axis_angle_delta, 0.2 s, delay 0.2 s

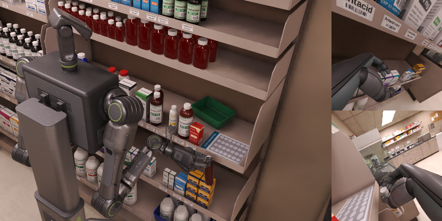R 327 -512 1128, 70 -60 -39, -55 -80 24, 18, tips 18 37 148, 29 74 150, 8 74 148, -12 51 67, -26 49 61. L 323 82 954, -15 -84 -53, -98 18 0, 44, tips 18 -25 148, 28 -86 149, 7 -87 149, -12 -48 79, -26 -47 71. Camera -712 -930 2189, 68 43 -59, 56 -83 4

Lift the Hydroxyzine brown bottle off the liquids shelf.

right position: 0.5 4.8 -5.6; rotation: 0.38 0.11 0.92 21.0; gripper: 0.4; thumb: 0.2 1.9 -0.6; index: -0.2 -1.4 -0.4; middle: -0.1 -0.6 -0.2; ring: 0.0 0.0 0.0; little: 0.1 -0.1 0.0
left position: 0.0 0.0 0.0; rotation: 0.93 0.25 0.27 0.1; gripper: 4.4; thumb: 0.0 0.0 0.0; index: 0.0 0.0 0.0; middle: 0.0 0.1 0.0; ring: 0.0 0.0 0.1; little: 0.0 0.0 0.0
